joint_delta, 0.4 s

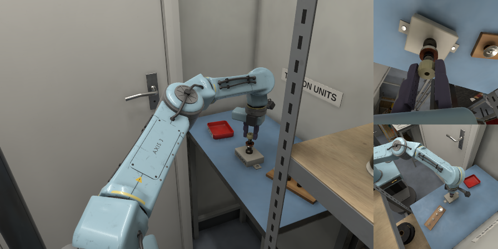R joints -58 75 -63 47 30 98 130, 601 440 102, 0 0 -100, 59 -80 0, 23. Torso joints 524. Camera 126 -249 609, 28 83 -49, 94 -35 -5

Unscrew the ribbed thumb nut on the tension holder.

R536484600450417481035477
